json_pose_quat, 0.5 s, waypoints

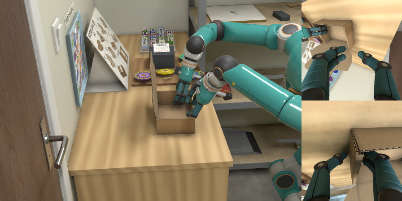R 579 -105 23, 32 13 -94, -4 99 12, 21, tips 0 -19 145, 12 19 146, -12 19 146. L 556 192 157, 36 -50 -79, 22 87 -45, 29, tips 0 24 145, 12 -22 147, -12 -22 146. Base. Camera 679 1305 801, 0 -88 -48, -100 2 -4
{"right": {"position": [0.579, -0.105, 0.023], "rotation": [0.165, -0.007, 0.984, 0.063], "gripper": 0.021, "thumb": [0.000, -0.019, 0.145], "index": [0.012, 0.019, 0.146], "middle": [-0.012, 0.019, 0.146]}, "left": {"position": [0.556, 0.192, 0.157], "rotation": [0.205, 0.062, 0.944, -0.252], "gripper": 0.029, "thumb": [0.000, 0.024, 0.145], "index": [0.012, -0.022, 0.147], "middle": [-0.012, -0.022, 0.146]}, "base": [0.000, 0.000, 0.000]}

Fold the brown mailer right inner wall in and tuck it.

{"right": {"position": [0.581, -0.107, 0.072], "rotation": [0.057, 0.007, 0.985, 0.163], "gripper": 0.015, "thumb": [0.000, -0.017, 0.145], "index": [0.012, 0.016, 0.146], "middle": [-0.012, 0.016, 0.146]}, "left": {"index": [0.012, -0.023, 0.147]}}
